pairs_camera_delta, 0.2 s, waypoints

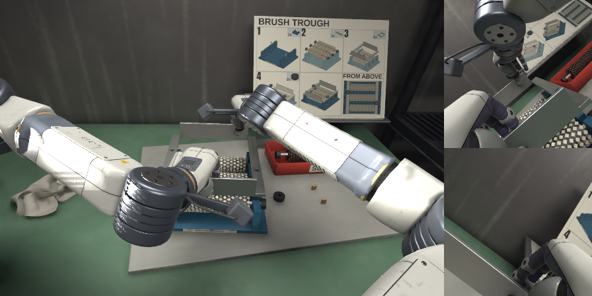R 39 -52 692, -7 53 84, -6 -85 53, 2, tips 15 37 124, 21 55 126, 4 55 124, -13 53 122, -28 52 109. L -23 75 521, 11 50 86, -23 86 -46, 1, tips 16 -37 124, 22 -55 125, 4 -51 124, -13 -50 122, -28 -50 108. Base. Camera 507, 4 -83 -56

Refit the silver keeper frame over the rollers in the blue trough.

R: position x=+0 y=+7 z=+4 rotation rx=+0.1 ry=-0.1 rz=+0.3 grip=-2 thumb thumb_x=+0 thumb_y=+9 thumb_z=-3 index index_x=-1 index_y=-8 index_z=-3 middle middle_x=+0 middle_y=-1 middle_z=+0 ring ring_x=+0 ring_y=-3 ring_z=-2 little little_x=+0 little_y=+0 little_z=+0 | L: position x=+0 y=+6 z=+4 rotation rx=+0.8 ry=+0.0 rz=+0.0 grip=-1 thumb thumb_x=+1 thumb_y=-40 thumb_z=-22 index index_x=-3 index_y=+20 index_z=-9 middle middle_x=+0 middle_y=+9 middle_z=-6 little little_x=+2 little_y=+3 little_z=-1 | base forward=+0 left=+0 turn_left=+0.0
